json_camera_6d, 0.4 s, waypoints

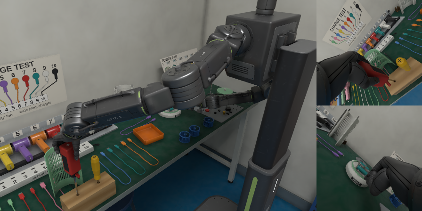R 156 18 1454, -38 59 71, -62 -73 27, 0, tips 17 37 67, 15 38 104, 5 37 63, -9 34 56, -19 32 50. L -283 157 803, -8 91 41, 67 35 -66, 35, tips 17 -16 104, 15 -64 105, 4 -62 105, -11 -60 102, -23 -59 92. Base. Camera 1582, 2 -88 -48
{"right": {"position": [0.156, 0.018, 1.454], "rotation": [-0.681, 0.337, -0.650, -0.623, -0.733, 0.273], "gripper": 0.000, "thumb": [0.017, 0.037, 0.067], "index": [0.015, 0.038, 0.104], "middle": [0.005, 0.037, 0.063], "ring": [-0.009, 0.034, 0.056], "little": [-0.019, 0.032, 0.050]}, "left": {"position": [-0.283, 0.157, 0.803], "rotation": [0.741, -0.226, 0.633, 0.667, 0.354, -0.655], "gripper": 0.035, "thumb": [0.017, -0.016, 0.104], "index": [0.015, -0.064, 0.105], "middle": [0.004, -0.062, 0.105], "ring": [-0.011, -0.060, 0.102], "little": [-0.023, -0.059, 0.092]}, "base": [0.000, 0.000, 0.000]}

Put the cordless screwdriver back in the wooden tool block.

{"right": {"position": [0.156, 0.018, 1.454], "rotation": [-0.680, 0.336, -0.652, -0.626, -0.728, 0.278], "gripper": 0.000, "thumb": [0.018, 0.037, 0.068], "index": [0.014, 0.041, 0.104], "middle": [0.005, 0.037, 0.063], "ring": [-0.009, 0.034, 0.056], "little": [-0.019, 0.032, 0.051]}, "left": {"position": [-0.283, 0.162, 0.805], "rotation": [0.740, -0.217, 0.637, 0.667, 0.359, -0.652], "gripper": 0.020, "thumb": [0.017, -0.059, 0.084], "index": [0.017, -0.038, 0.097], "middle": [0.005, -0.049, 0.101], "ring": [-0.010, -0.054, 0.101], "little": [-0.023, -0.060, 0.092]}, "base": [0.000, 0.000, -0.001]}
